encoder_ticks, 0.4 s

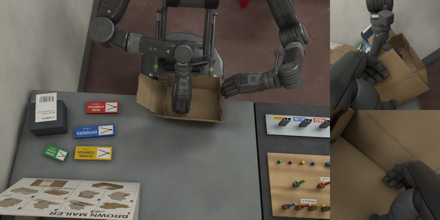R joints 72 24 -83 106 31 -86 79, 498 -22 767, 0 0 -100, 100 3 0, 61, tips 15 11 125, 21 89 125, 5 86 125, -12 90 122, -28 92 108. L joints 49 34 -23 91 96 -90 -56, 485 149 860, -1 -31 -95, 1 95 -31, 41, tips 15 -19 124, 21 -75 125, 3 -74 125, -13 -76 122, -27 -78 109. Torso joints 210. Base. Camera 1062 -107 1920, -41 1 -91, -4 100 3
2866,2317,1105,3255,2396,1074,2950,61,15,11,125,21,89,125,5,86,125,-12,90,122,-28,92,108,2601,2434,1782,3086,3141,1026,1416,41,15,-19,124,21,-75,125,3,-74,125,-13,-76,122,-27,-78,109,210,0,0,2048

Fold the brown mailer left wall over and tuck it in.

2862,2316,1100,3252,2393,1075,2950,68,15,5,125,21,89,125,4,88,126,-12,90,122,-28,93,108,2598,2393,1751,3103,3101,1062,1443,42,15,-19,124,21,-75,125,4,-77,125,-12,-76,122,-27,-78,109,209,0,0,2048
